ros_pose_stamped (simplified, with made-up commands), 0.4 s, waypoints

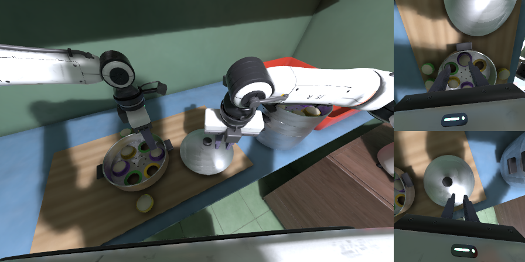R 386 -108 124, 20 -3 -98, -13 -99 0, 24. L 443 146 99, 0 0 -100, -91 -41 0, 57. Base. Head -4 50. Camera 146 -5 490, 64 -4 -77, -7 -100 0
right_pose: {position: {x: 0.3857, y: -0.1077, z: 0.1238}, orientation: {x: 0.992, y: -0.067, z: 0.102, w: 0.008}}
right_gripper: {position: 0.0243}
left_pose: {position: {x: 0.4430, y: 0.1460, z: 0.0990}, orientation: {x: -0.840, y: 0.543, z: -0.002, w: 0.000}}
left_gripper: {position: 0.0575}
base: {forward: 0.0000, left: 0.0000, turn_left: 0.000}
head: {pan: -0.070, tilt: 0.873}

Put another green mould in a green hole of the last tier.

right_pose: {position: {x: 0.3856, y: -0.1089, z: 0.1236}, orientation: {x: 0.992, y: -0.067, z: 0.102, w: 0.008}}
left_pose: {position: {x: 0.5163, y: 0.1910, z: 0.1090}, orientation: {x: -0.906, y: 0.422, z: 0.001, w: 0.000}}
left_gripper: {position: 0.0650}
base: {forward: 0.0000, left: 0.0001, turn_left: 0.000}
